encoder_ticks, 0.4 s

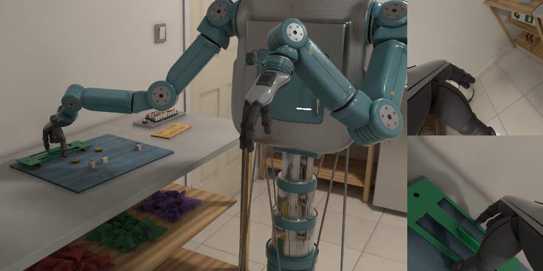R joints 29 25 61 60 -33 -63 38, 294 -745 878, 0 0 -100, -13 -99 0, 50, tips 16 2 125, 15 92 126, 6 43 69. L joints 47 6 -41 113 10 -115 44, 469 56 1106, 0 0 -100, -100 0 0, 96, tips 15 12 123, 21 -106 124, 4 -106 125. Torso joints 415. Base. Camera 1332 414 1406, -83 -47 -31, -49 87 0
2374,2332,2743,2732,1675,1330,2479,50,16,2,125,15,92,126,6,43,69,2585,2115,1584,3339,2160,743,2554,96,15,12,123,21,-106,124,4,-106,125,415,0,0,2048

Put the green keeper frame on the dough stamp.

2376,2325,2745,2814,1688,1265,2434,35,16,16,125,16,78,126,6,43,66,2585,2115,1585,3340,2160,743,2554,96,15,12,123,21,-106,124,4,-106,125,415,0,0,2048
